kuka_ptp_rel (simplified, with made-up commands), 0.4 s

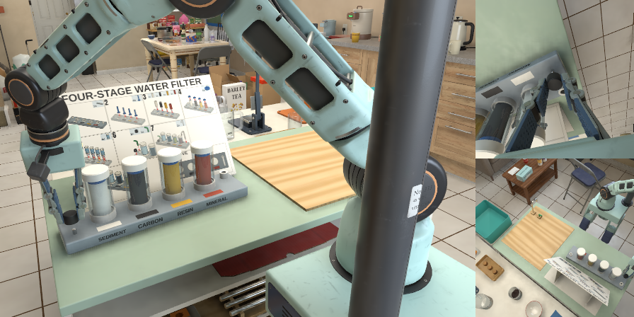R joints -68 37 -27 89 6 48 50, 459 405 88, 26 -2 -97, 11 99 1, 27. Torso joints 346. Base. Camera -300 415 483, 81 -43 -39, -47 -88 -2

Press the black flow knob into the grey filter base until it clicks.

PTP_REL {A1 0.08, A2 0.38, A3 0.12, A4 0.24, A5 0.12, A6 -0.58, A7 0.00}
GRIP(17.6)
